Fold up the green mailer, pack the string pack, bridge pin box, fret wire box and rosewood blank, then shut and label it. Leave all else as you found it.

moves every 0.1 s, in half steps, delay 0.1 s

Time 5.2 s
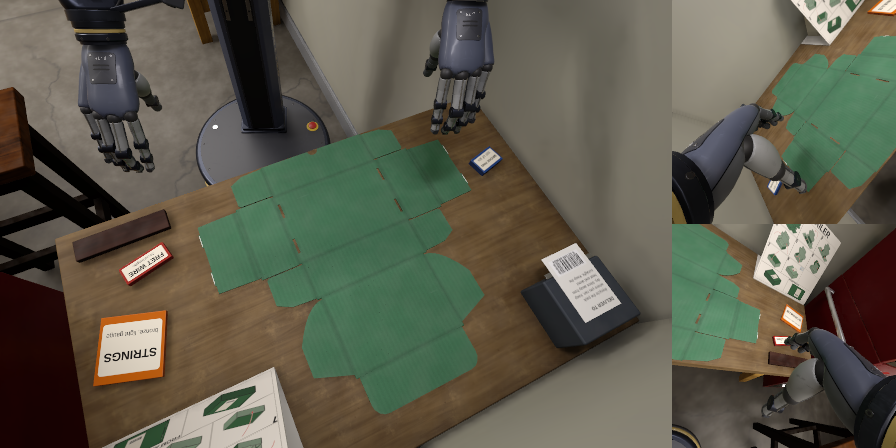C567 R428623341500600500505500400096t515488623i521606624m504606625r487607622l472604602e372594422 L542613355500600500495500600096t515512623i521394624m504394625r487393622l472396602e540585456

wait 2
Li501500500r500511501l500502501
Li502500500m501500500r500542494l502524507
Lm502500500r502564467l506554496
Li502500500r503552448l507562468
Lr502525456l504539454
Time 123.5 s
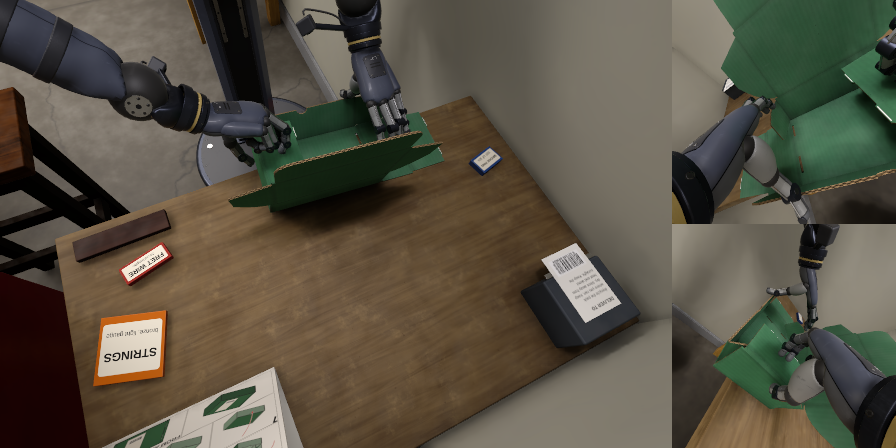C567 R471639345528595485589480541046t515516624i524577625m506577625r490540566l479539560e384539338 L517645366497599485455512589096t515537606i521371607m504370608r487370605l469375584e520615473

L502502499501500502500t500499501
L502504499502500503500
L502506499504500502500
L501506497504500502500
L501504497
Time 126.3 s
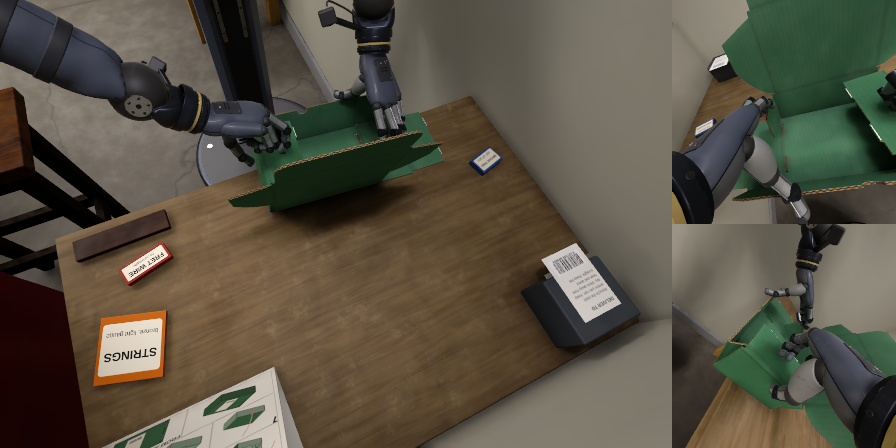C567 R471639345528595484589481541045t515516624i524577625m506577625r490540566l479539560e384539338 L514647366472594480448503585096t515537606i522370607m504369608r487370605l469375584e520615476

hold
Lt499499500
Li498500500
R505514507500500500500m500501500
R498512508503506491500i501504501 Lt499499501i498499500m501501501
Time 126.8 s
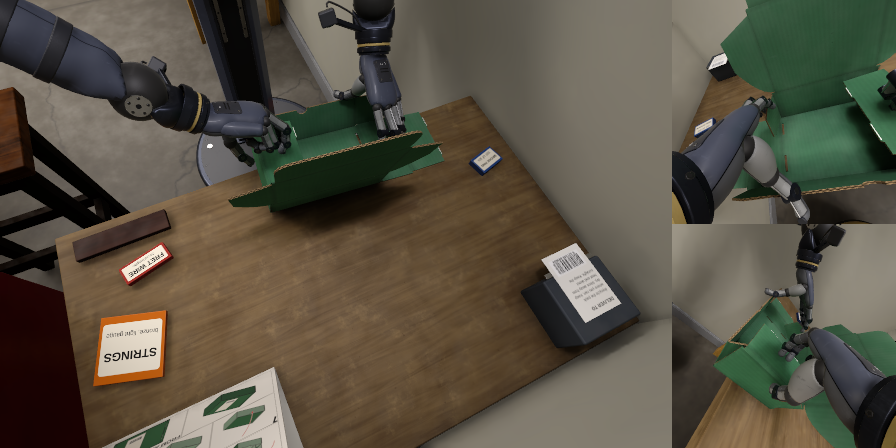C567 R471639345528595484589480541045t515516624i524577625m506577625r490540566l479539560e384539338 L514647366471594480448502585096t515537605i521371607m504369608r487370605l469375584e520615476

R492510510504512481500t500499500i501505501m500502500 L501504497
R489508512505516475500 Lm501502501
R488504511503518473500t500497500i501504500m500502500
R491500511502520472500 L502502499
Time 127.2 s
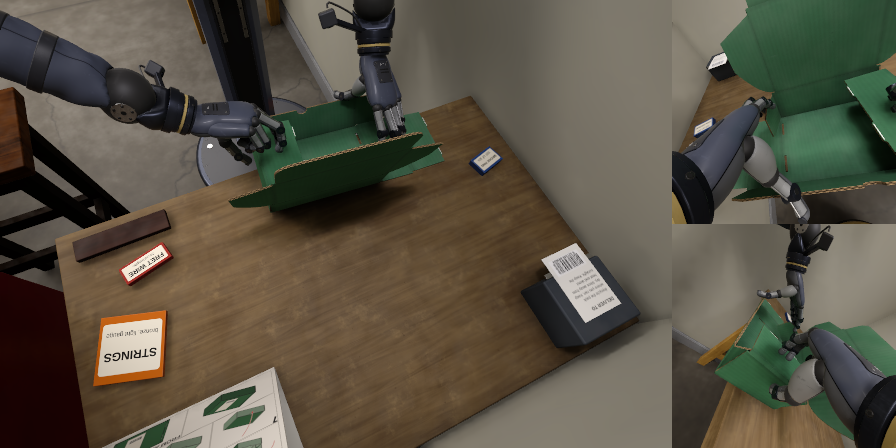C567 R469640346540590484589466531050t515516624i524582626m506579625r490540566l479539560e370552342 L514647366471594481448502585096t515537606i521370607m504369608r487370605l469375584e520615476

R492500510502520472500t500497500i501503499m500502500 Lt500498502i499500500m501503501r500500501
R492500510501522473500i500501499m500502500 Lm501503502
R494500509500524471500t501497500i500502499m500503500 Lt500499501i499503502m501504503r500502502l501502502
R494502509498528470500e462572575 L501502497500498500500t500496503m500502501r500506505l502505506
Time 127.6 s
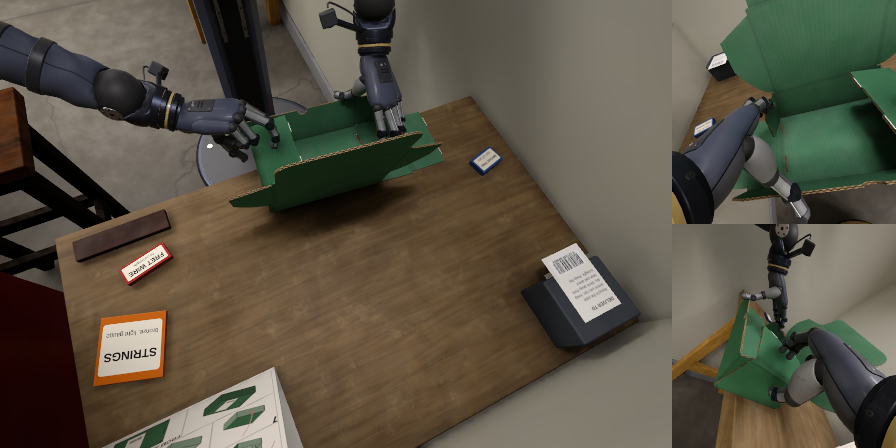C567 R467640348553582478584449517055t514513624i525584625m506581625r490540566l479539560e355569356 L514647366471594481448502585096t516536606i521371608m504370609r487370605l469375584e520615476

R497500509497530471500t500496500i500503500m500504500 Lt500495503
R497502509497532471500 L501502497500496500500t500495504i500502501m500501500r500505504
R497502509494534470500t500497500i499502500m500503500 L502502496i500502501
R498502508495532475500 L501500497500496500500
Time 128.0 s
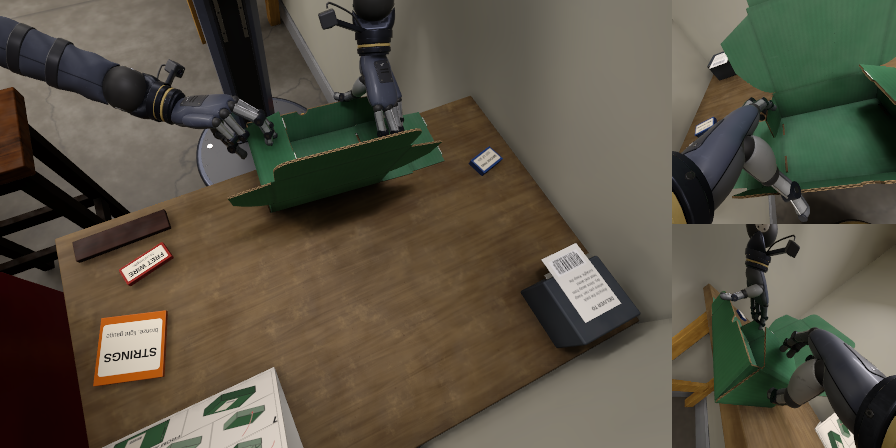C567 R465639349563568464573432500062t515509624i524587625m506585625r490540566l479539560e348583370 L514647365471594481446501584096t515534608i521374610m503371609r487376610l471380590e519615475

R500502507495528479500 L501500497t500497503
R499502503496516488500 L501500497499496498500t500496502i500501501m501502501r500501501l500501501
Ri500499500 Lt500497502
R502502499500502500500 L497500499500496500500t500497502i500501501m500502502r500501501
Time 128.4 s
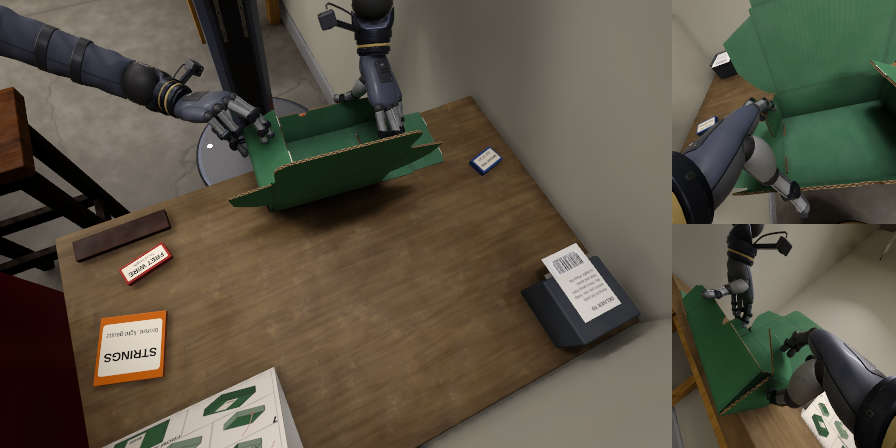C567 R465639350564559451564424491064t515508624i523588625m506586625r490540566l479539560e349591379 L514646365472594480444501583096t515532610i521376611m504372610r487377611l471381590e518615475

hold
R501500502i500498501 L497500499500496500500i499501501l500501501
Lt500498501i499501501r500501501
R500500500i501498500 Lt500498502m501502501
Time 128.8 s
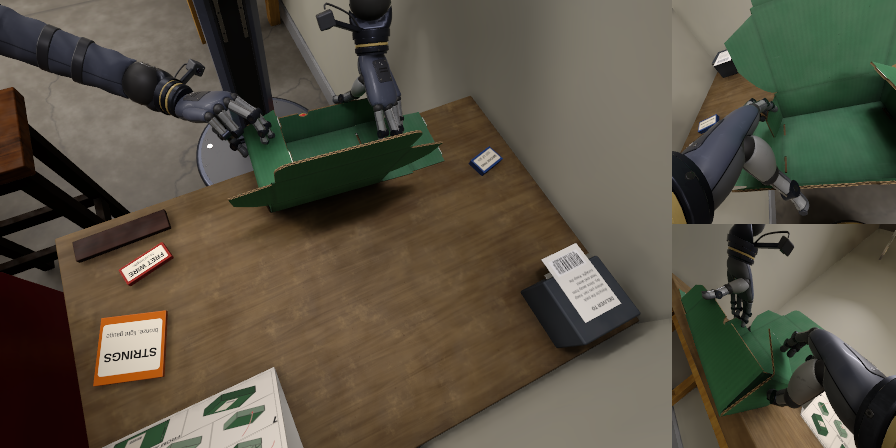C567 R465639350564559451564424491064t515508624i523587626m506586625r490540566l479539560e349591380 L514646365472594480442500582096t515530611i521377612m503373611r487378612l471382591e517616475

Ri501498500 Lt500498502i500501501r500501501
hold
Ri500498500 Lt500498501i500502501m500502501r500502501l501501501
Lt500497501m500503502l501502502
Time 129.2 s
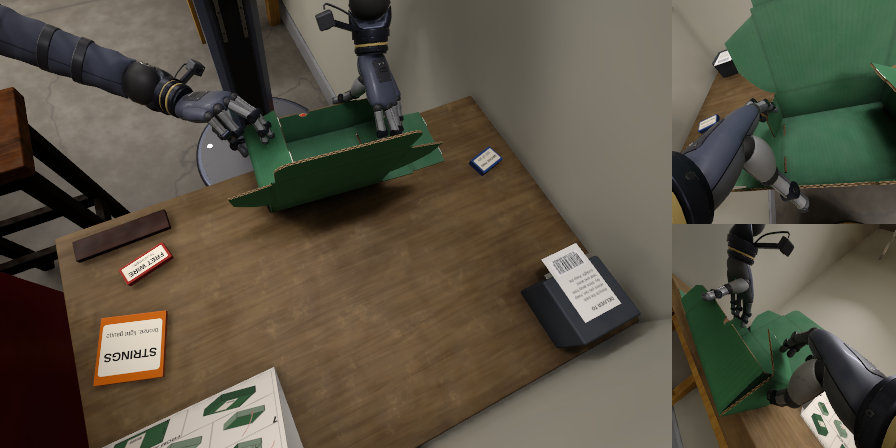C567 R465639350564559451564424491064t515508624i524586626m506586625r490540566l479539560e349591380 L514646365472594480442501582096t515529613i522378613m504374611r487379613l471382592e516616475

hold
R500500500
R499500503 L500500500
Lt500499501
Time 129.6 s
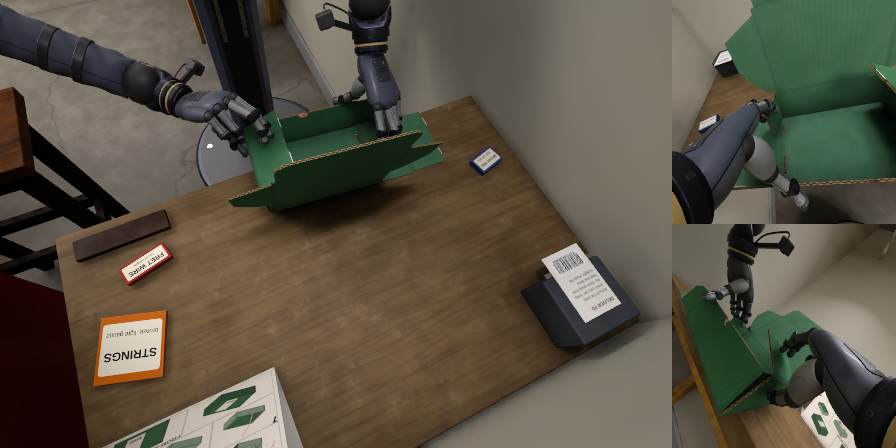C567 R465639350564559451564424491063t515508624i524586625m506586625r490540566l479539560e349591380 L514646365472594480442500582096t515527613i522379614m503376613r488380614l472384594e516616474

R500500500
hold
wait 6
Ri499500500 L498500504503500501500
L497500507505500504500e509500496
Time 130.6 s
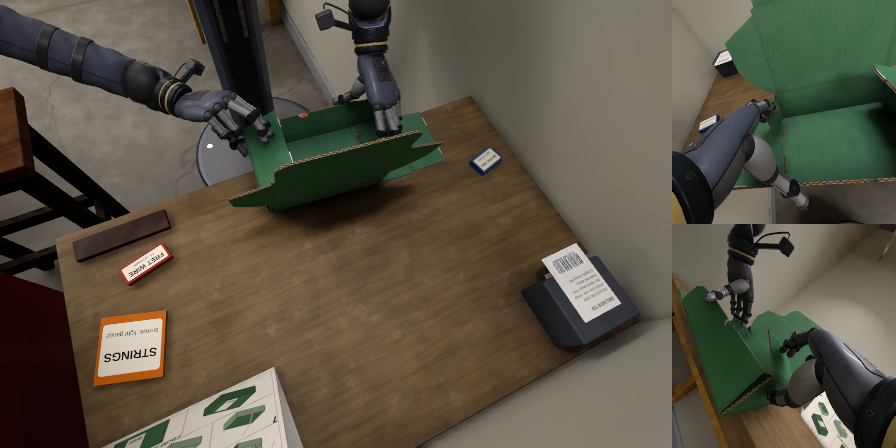C567 R465639350564559451564424491063t515508624i524585625m506586625r490540566l479539560e349591380 L514646365472594480442500582096t515526614i522379614m503376613r488380614l472384594e516616475

L497500507506498505500t500499501i499501501r500498498l499497497
L499500506508498504500t500498502
Ri501500500 L496502505507500503500t500497502i499502501m501502501
Lt500495502i499503502m501503502
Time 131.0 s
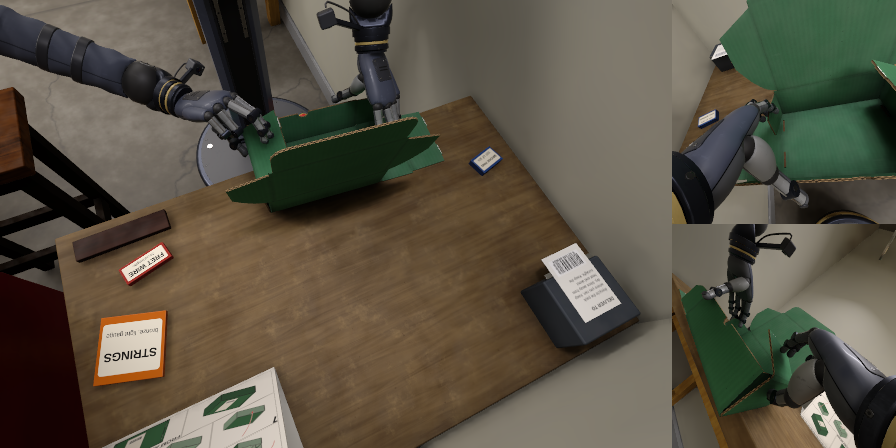C567 R465639350564559451564424491063t515508624i523585625m506586625r490540566l479539560e348591380 L513646366470594484441495581096t515525616i522380615m503376613r487379612l472383593e517616474

L498502501501500502500t500494502i499504502m501504502r500499500
Ri501500500 Lt500505497i500498499m500502502
L500500500500500500500i500496498m501502502l500499499
Li500494498
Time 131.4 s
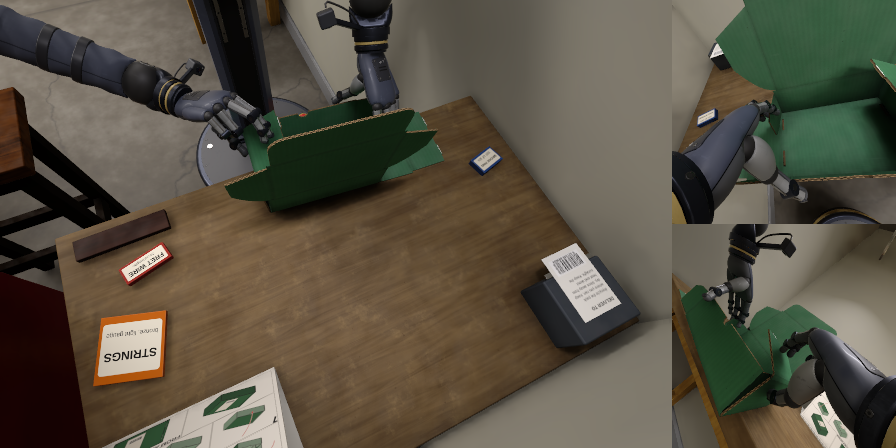C567 R465639350564559451564424491063t515508624i524586625m506586625r490540566l479539560e348591380 L513646367469594485442494581096t515523616i522382616m503377614r487378612l472383592e517616473

R500500500 L499502503501500502500i499495498m501502502
L497504507505500504500
L496506508505500504500m501503502
L496506505505500504500i498499499m502504502
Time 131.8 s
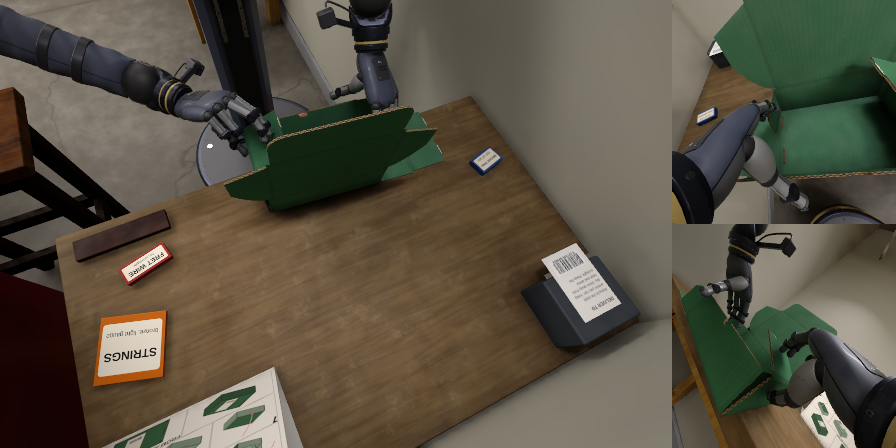C567 R465639350564559451564424491063t515508624i524586625m506586625r490540566l479539560e348591380 L512646368468594486442492581096t515528614i522378614m503376615r487378612l472383592e517616474

L498506504m502505502
Ri500501500 Lm502506502
Li497499499
Lm502507503
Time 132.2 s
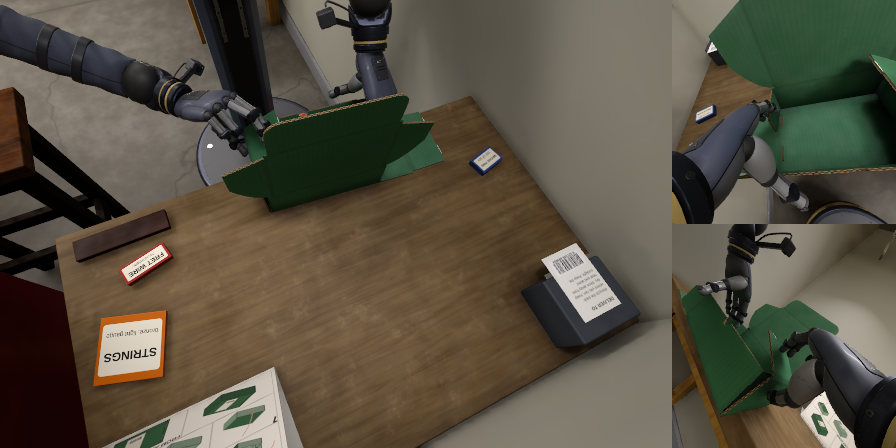C567 R465639350564559451564424491063t515508624i524586625m506586625r490540566l479539560e348591380 L512647368468594487442491581096t515528614i522379614m503376615r487378612l472383592e517616474

Ri499500500 Lt501499501i498500500m502507503r500502501l499500500
L500504500502500503500t501497502i499501501m501504502l499500500
L501504502506500505500t500493504i499504502m501504501r500503502l500501501
L501504502508500504500t500486506i499507503m501506502
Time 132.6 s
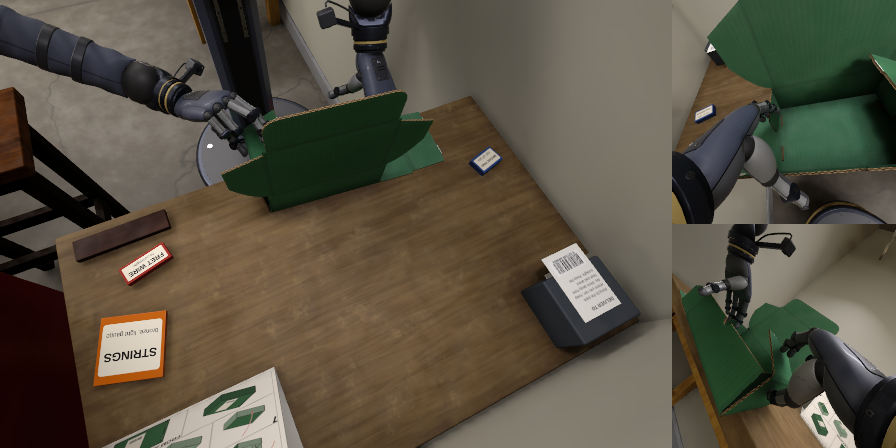C567 R465639350564559451564424491064t515508624i523587625m506586625r490540566l479539560e348591380 L512647369467593488442490581096t515526615i522381616m503377616r487379613l471384594e517616474

Ri500499500 L503504501506500505500t500481507i498509504m501508503r500503502l500502501
Lt501479506i498510503m501509502
Lt501479505i498510503m501509503r500504503l500503502
Ri501499500 Lt501484503i498508502m501508503r500504503l500502501
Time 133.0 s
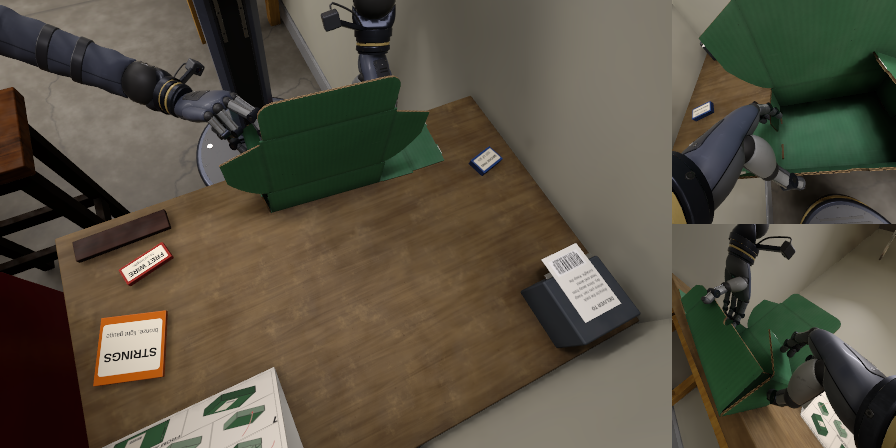C567 R465639350564559451564424491064t515508624i523587625m506586625r490540566l479539560e348591380 L512647369464593491442486580096t515505623i522392620m503382617r488382615l472388597e518616473

L503500501t501481502i499509503m501508503
Li499506502
L503502498499500498500t500489501i499511505m501514506r500508504l499504503
Ri500499500 L502502496498500497500t499500501i499505504m501510506r500507504l499503502
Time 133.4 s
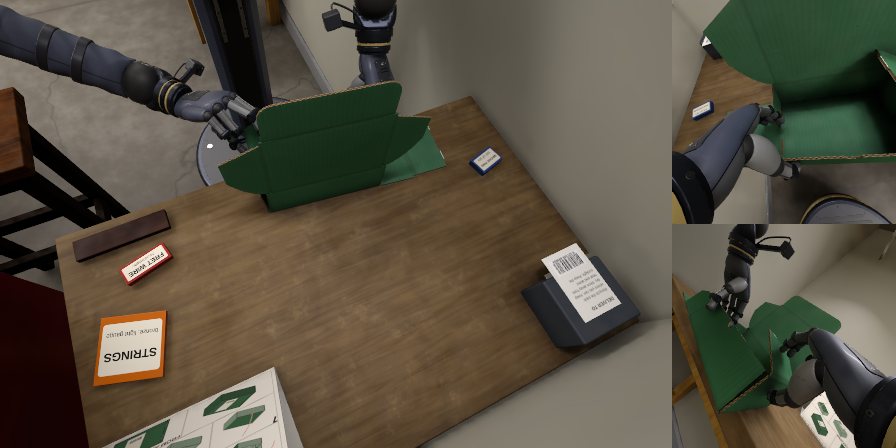C567 R465639350564559451564424491063t515508624i524586625m506586625r490540566l479539560e348591380 L513647369464593491442486580075t516487625i521402624m503390620r488386618l473392600e518616473

L502500496496500498500t499515500i500496501m501503504r500504502l499501501
L503500498495500496500t499527496i500486496m500494500r500499500l500497498
L503500498494500495500t500526495i501486496m500493499r500498499
L502500499495500496500i500491497m500495499l500497498
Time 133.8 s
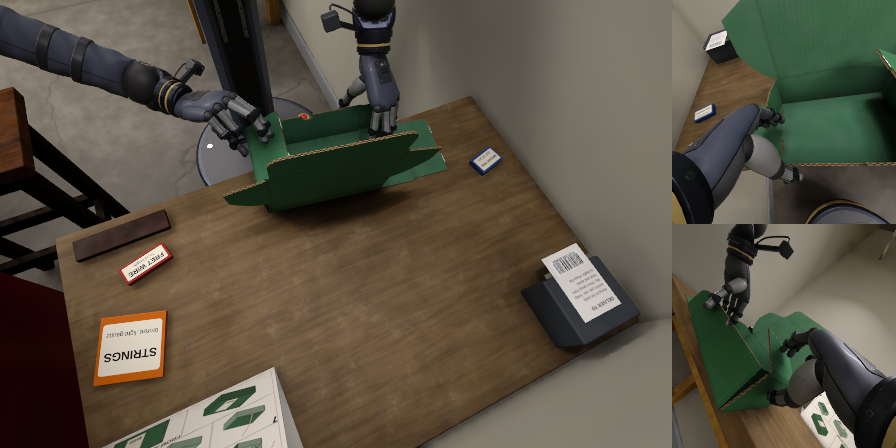C567 R465639350564559451564424491063t515508624i524586625m506586625r490540566l479539560e348591380 L513648368467594488442490581093t515504625i521397624m504394624r488391620l472394601e518616473

L502500499l500499499
hold
Ri500498500
hold
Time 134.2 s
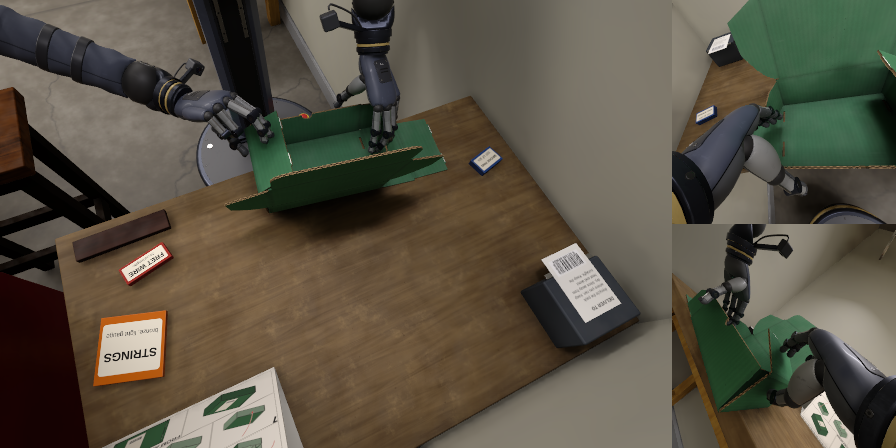C567 R465639350564559451564424491063t515508624i524586625m506586625r490540566l479539560e348591380 L514648368468594486442492581096t515515621i521391623m504391624r488390620l473395602e518616474

L499492503l499498499
L497482507
Ri500499500 L497474509
L496472512l500497498
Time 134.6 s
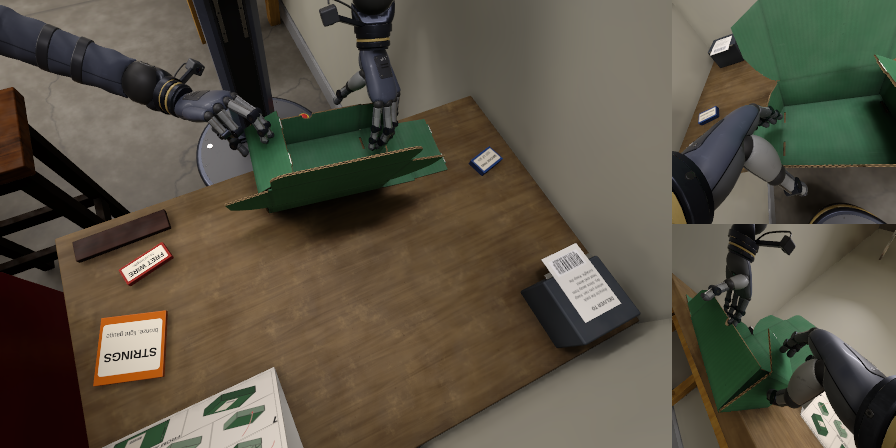C567 R465639350564559451564424491063t515508624i524586625m506586625r490540566l479539560e348591380 L513645369468594486442492581096t515515621i521391622m504391624r488390620l472394601e518616474

L492468513
L486464515l500499499
L474462515
L467460516
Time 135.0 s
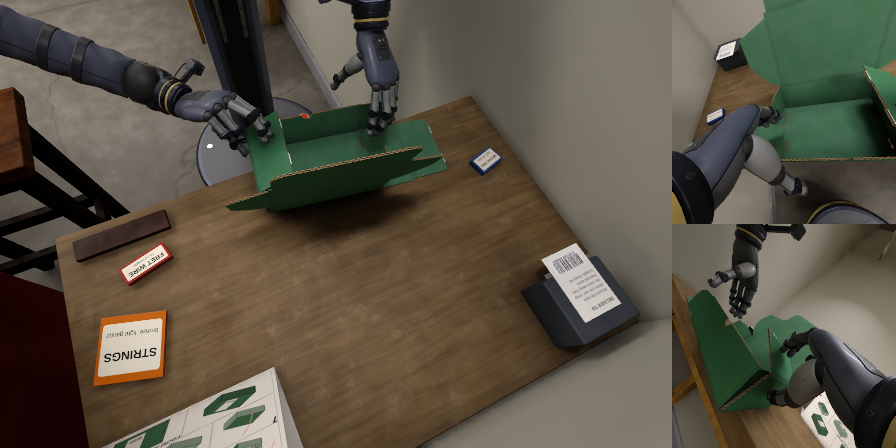C567 R465639350564559451564424491063t515508624i524586625m506586625r490540566l479539560e348591380 L511638372468594486442492581096t515515621i521391622m504391624r488390620l472393601e518615475

L474470511
L489488505l499498499
hold
hold
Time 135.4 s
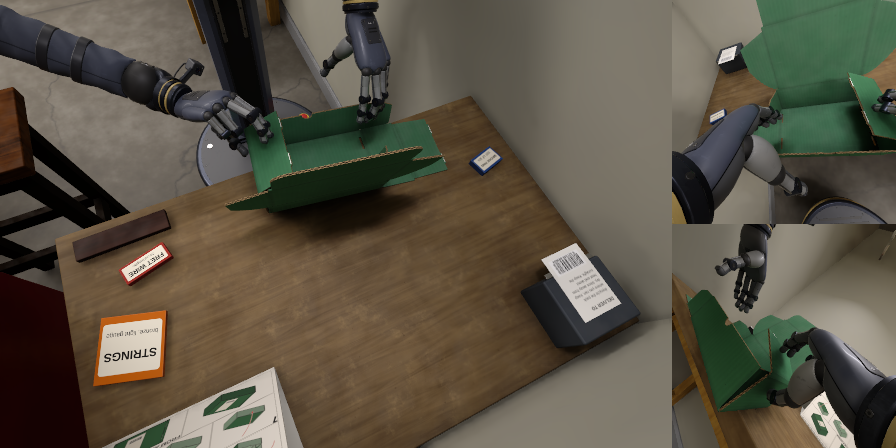C567 R465639350564559451564424491063t515508624i524586625m506586625r490540566l479539560e348591380 L506633374468594486442492581096t515515621i521391622m504391624r488390620l472395602e515616475

Ll500497498
Li501501500r500504501
Lt500499501i502502501m501501500r500526501l501511505
Ri500500501 Lt500498501m502502501r501560482l504544505
Ri500500501 Lt500497501i502502501m502503501r502563455l507566482
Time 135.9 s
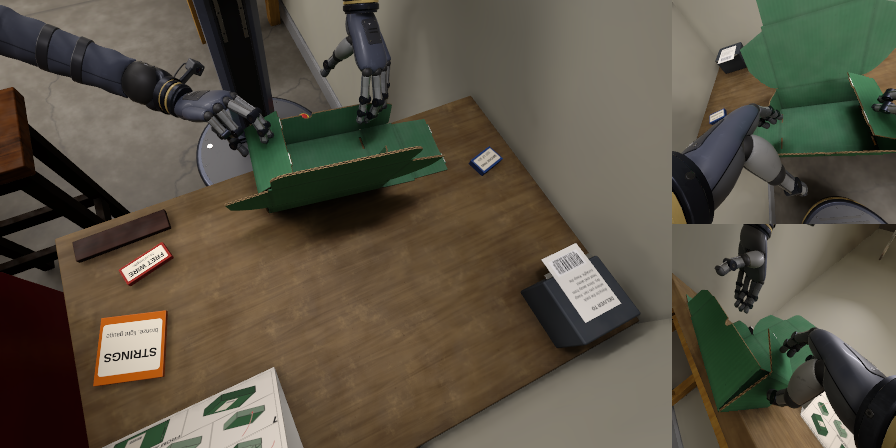C567 R465639350564559451564424491063t515508624i524586625m506586625r490540566l479539560e348591380 L507633374468594486442492581096t515515621i522392623m504391624r488398621l472394601e516616475

Ri501500500 Li501502501m501502501r502540448l505554457
Ri500500499 Lt500499501i501501501r501512464l503525457
Lr501501486l501503475
Lr500500496l500500493
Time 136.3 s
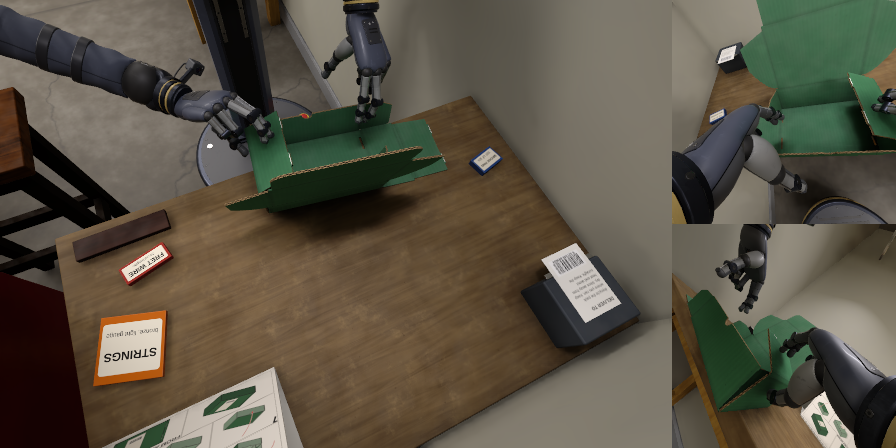C567 R465639350564559451564424491063t515508624i524586626m506586625r490540566l479539560e348591380 L507633374468594486442492581096t515513623i524394624m506393625r490460571l478462568e516616475

Ll501500498
Lt500494501i500506501m500507500r500500499l500500498
L496500501497506495500t500486501i500512501m500513500
L493502500496512491500t500485501i500513500m500513500
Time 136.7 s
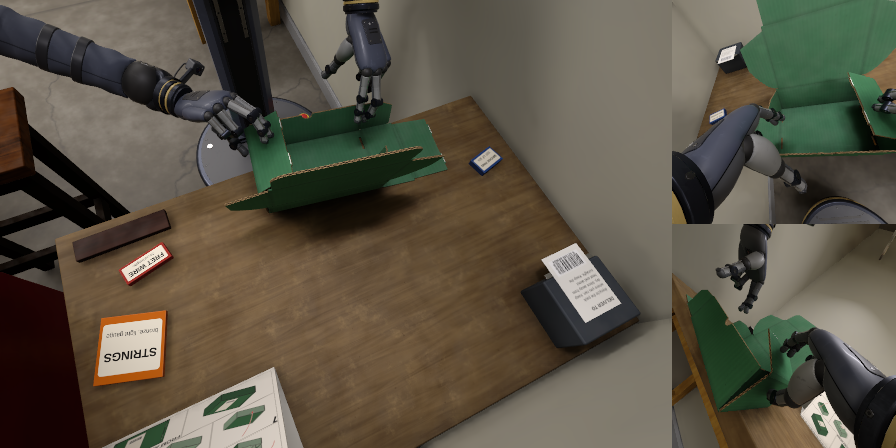C567 R465639350564559451564424491063t515508624i524586625m506586625r490540566l479539560e348591380 L507633374468594486442492581096t515510623i524398625m506397625r490460566l478461560e516616475

L491502501495512489500t500489501i500512500m500513500
L492502498495512489500t500494500i500512500m500513500
L492504498496512491500t500494499i500513500m500512500l501500500
Ri500500501 L493504500498514489500t499499498i500512500m500512500
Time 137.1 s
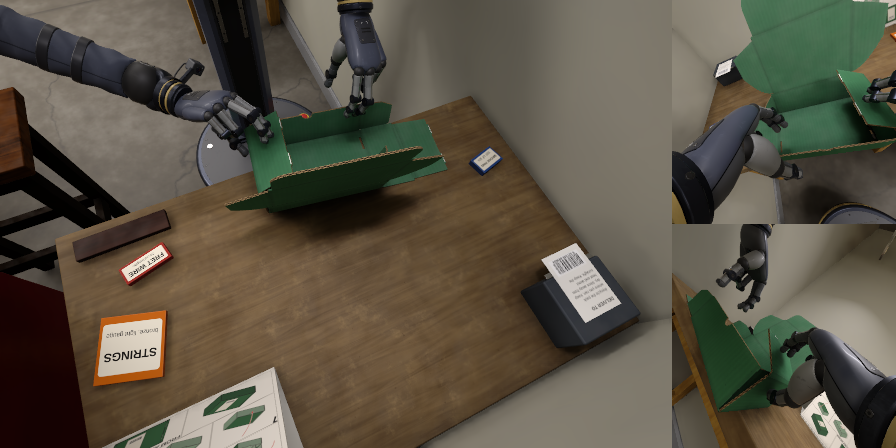C567 R465639350564559451564424491063t515508624i524586625m506586625r490540566l479539560e348591380 L505633373475596486450500586065t516495626i524415625m506414625r490460566l478461559e517615477

L491502501496514488500t499492499i500505500m500506500
L493502500495512489500t500490500i500505500m500505500
L491504501496512491500t500489500m500504500
L491504501496512491500t500496500i500504500
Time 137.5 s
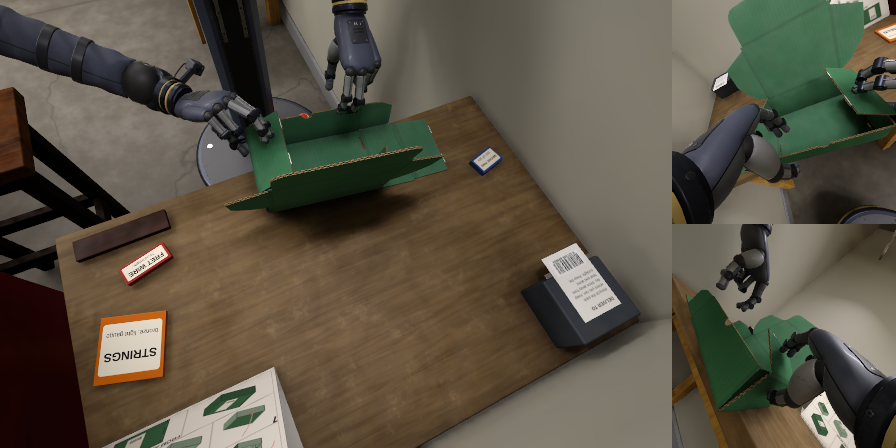C567 R465639350564559451564424491063t515508624i524586626m506586625r490540566l479539560e348591380 L503634374482597485459506591048t515486624i524424625m506423625r490460566l479461559e520615478

L493502500495514489500t500501500i500501500m501500500
L492502498495514489500t500497500i500502500m500501500
Ri501499499 L492502498496512491500t501484497i499507499m500507498r500499498l500500498
L493502500497510492500t500496500i500499500m500501500r500499500l500500501
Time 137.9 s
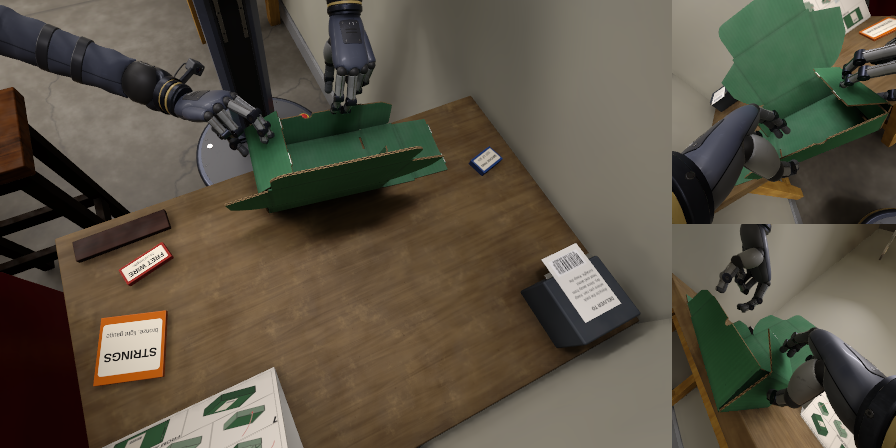C567 R465639350564559451564424491063t515508624i523586626m506586625r490540566l479539560e348591380 L502635373488598483469512594041t515483625i524427625m506426625r490460566l479461559e522614479

L496502501498506494500i500498500l500500501
L498500501r500500501l500500501
Ri500499500
hold
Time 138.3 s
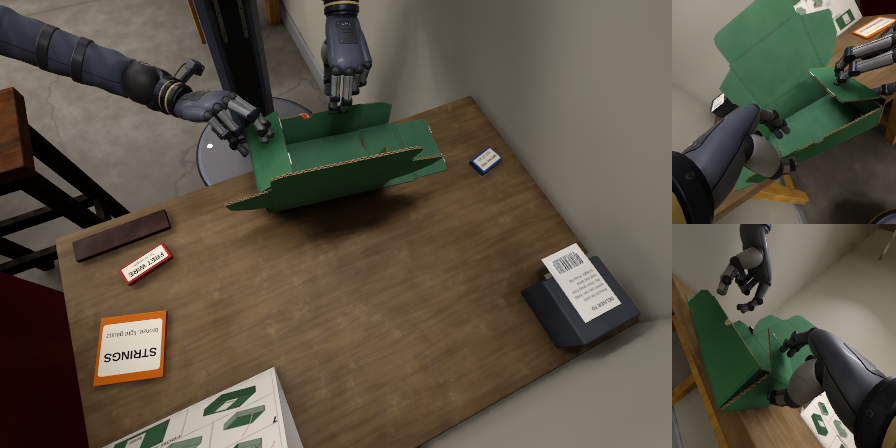C567 R465639350564559451564424491063t515508624i524586625m506586625r490540566l479539560e348591380 L501635374491598483473514595038t515480625i524426625m506426625r490459566l479461560e523613479

L500506500t500498500
L501522497t501492499i500503500m500503500r500500499l500500499
L502536496t500497500r500501500l501500500
L502540496t500492499i500503500r500500499l500500499
L501538497501500502500t500502500i500501500
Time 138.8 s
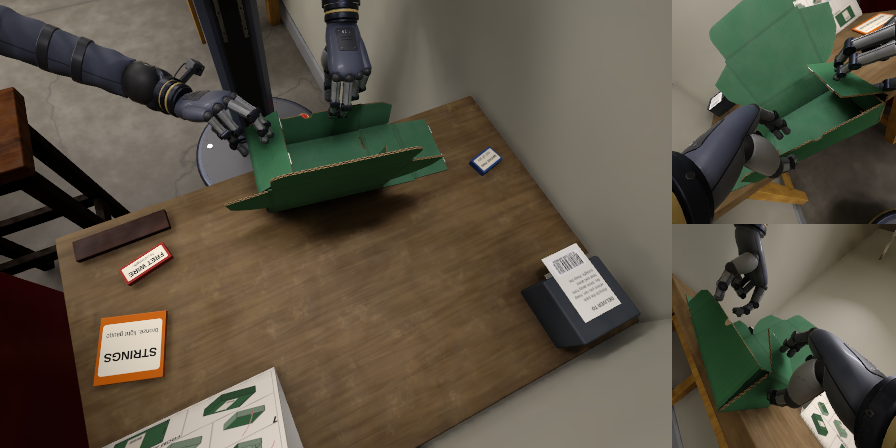C567 R465639350564559451564424491063t515508624i524586625m506586625r490540566l479539560e348591380 L501639373491598483473514595032t515475624i524428625m506429625r490460566l479461559e522613480

Ri499499501 L501534497r500500501l500500501
L502526499t500498500i500504500m500504500r500500501
L500516500t500497500
L500508500i500504500m500504500
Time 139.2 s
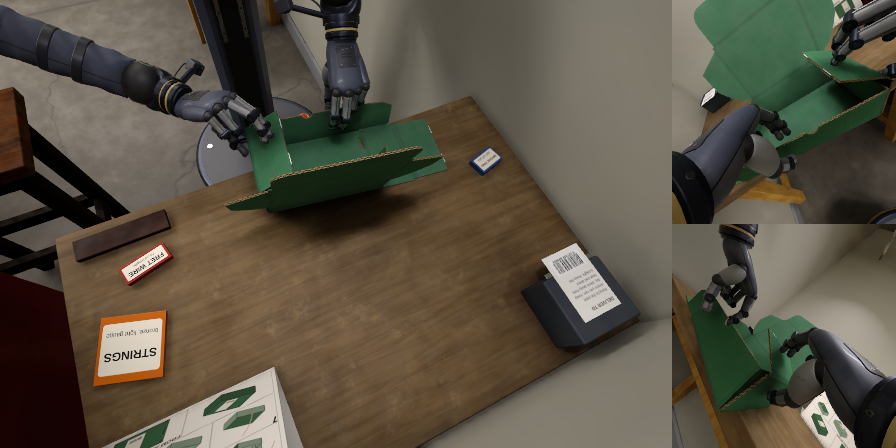C567 R465639350564559451564424491063t515508624i523586626m506586625r490540566l479539560e348591380 L502647373490598484473513595031t515476624i524430625m506430625r490460566l479461560e522613481

Lt500497500i500504500m500504500
Lt500497500i500504500m500504500
Li500504500m500504500
Ri501500499 Lt500497500i500504500m500504500
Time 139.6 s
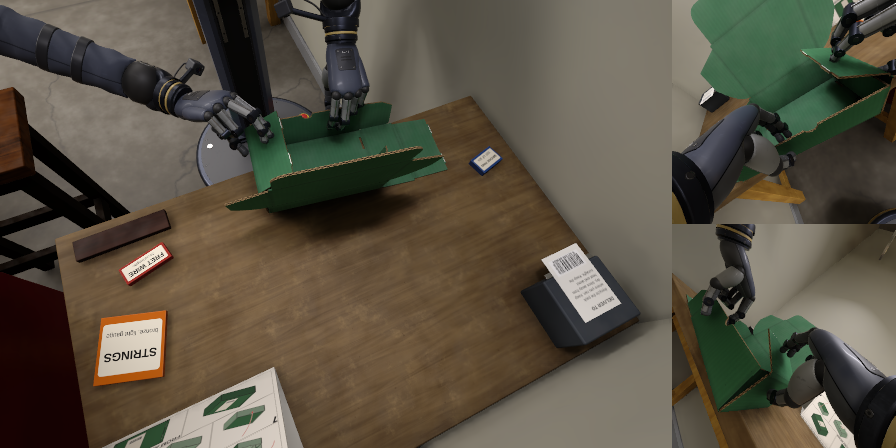C567 R465639350564559451564424491063t515508624i523586626m506586625r490540566l479539560e348591380 L501648372490598483473513595020t515471624i524436625m506436625r490460566l479461560e521613481

Lt499497500i500504500m500504500
Lt499497500i500504500m500504500
Lt500497500i500505500m500505500
Lt500497500i500505500m500505500
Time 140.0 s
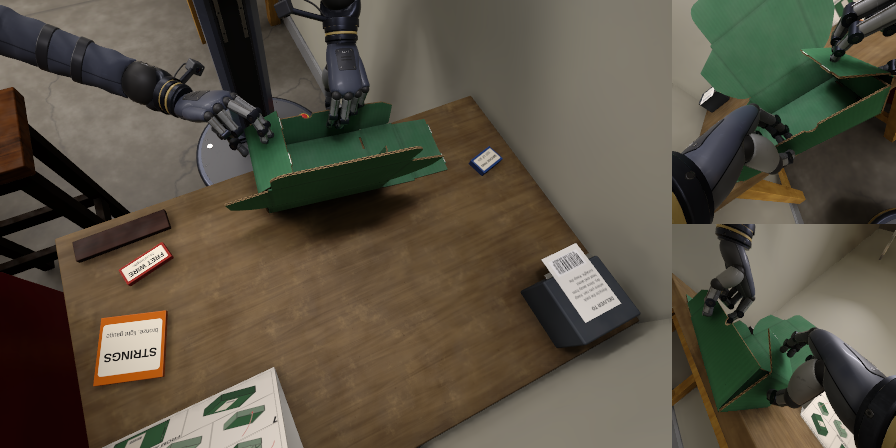C567 R465639350564559451564424491063t515508624i524586625m506586625r490540566l479539560e348591380 L501648372490598484473513595012t515468624i524440625m506440625r490460566l479461560e521613481

Lt500496500i500505500m500505500
Li500505500m500505500
Lt500496500i500505500m500505500
Lt500499500i500502500m500501500
